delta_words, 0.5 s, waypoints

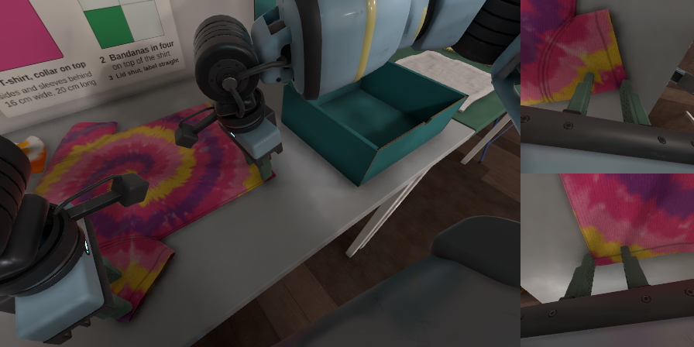R -4 323 290, 17 98 12, -59 0 81, 36. L -182 318 73, 0 100 0, 58 0 -81, 36. Base. Head -25 50. Camera 349, 0 77 64, 100 0 0

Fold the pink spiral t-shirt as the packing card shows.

R down 15 L right 1 down 15 near 1 tipaway 0 B500500500
